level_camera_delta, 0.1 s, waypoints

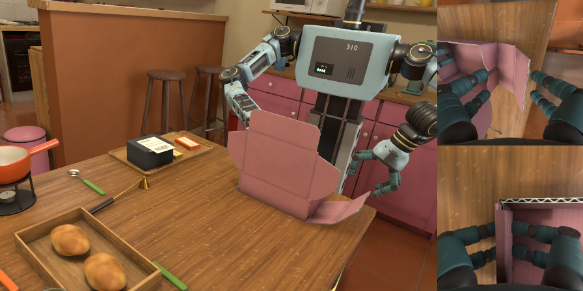R 185 513 948, 14 94 30, 80 7 -59, 2, tips 19 -12 106, 19 7 104, -19 7 104, -19 -11 105. L 440 391 752, -34 92 18, 74 38 -55, 58, tips 18 36 121, 19 -38 124, -19 -39 125, -19 40 125. Base. Camera 521, 4 39 92, 100 -10 0

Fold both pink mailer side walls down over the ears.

R500507501500500497499t500510492i500488489m500488490r500516488 L544523469522503520490t500497495i500504493m500505493r500493493 B500501500
